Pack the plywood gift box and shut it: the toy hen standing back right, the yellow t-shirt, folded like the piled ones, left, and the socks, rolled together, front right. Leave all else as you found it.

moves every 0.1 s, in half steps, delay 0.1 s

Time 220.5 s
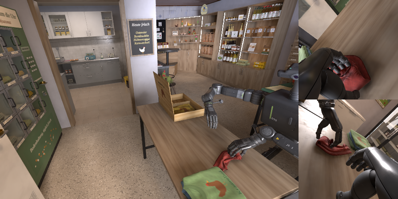C525 R611665469497595469491469405062t515508624i521585625m504585625r488586621l472588609e657632569 L630685419485599502598515486056t515489624i521418625m504418625r487417622l473415609e693647341

L503500500502498504500
hold
hold
hold
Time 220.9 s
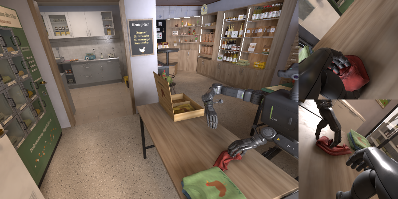C525 R611665469497595469491469405062t515508624i521585625m504585625r488586621l472588609e657632569 L630686420483598503598517487056t514489624i521418625m504418625r487417622l473415609e693647341

hold
Lt501500500
L503500500t501497500i500503500m500503500r500503500l500502500
L506500499t501491500i500508500m500508500r500509500l500507500
Lt501488500i500512500m500512500r500512500l500511500
L507498498498500499500t500488500i500512500m500511500r500511500l500510500
L507498498t500499500i500501500m499500500r500505500
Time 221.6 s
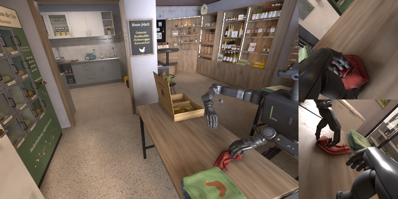C525 R611665469497595469491469405062t515508624i521585625m504585625r488586621l472588609e657632569 L631686420483598503598517487037t515480624i521427626m504428625r487427622l472424610e693647341

L508496499500500497500t500495499i500503499m500501499r500505500l500506500
L508498499t500501500i500503500m500502500r500502500l500501500
L507496498t500497500i500504500l500502500
L507498498498500499500t500500501i500499500m500499500r500502500l500503500
